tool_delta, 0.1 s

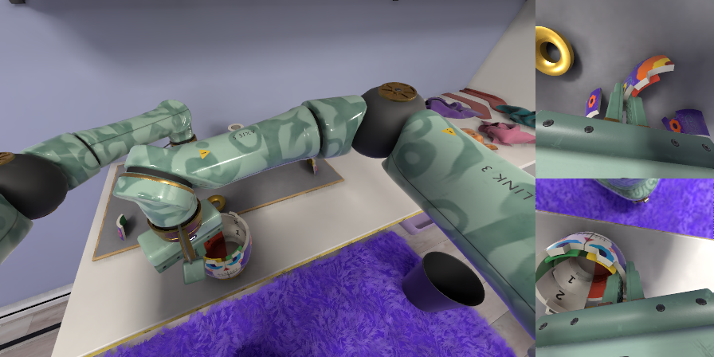R -136 365 150, -5 100 -4, -71 -6 -70, 7. L -222 426 434, 6 100 -4, -78 7 62, 7. Base. Camera 459, 0 70 72, 100 0 0

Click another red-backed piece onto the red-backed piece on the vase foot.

R500500500500500500523 L500500500500500500493 B500500500
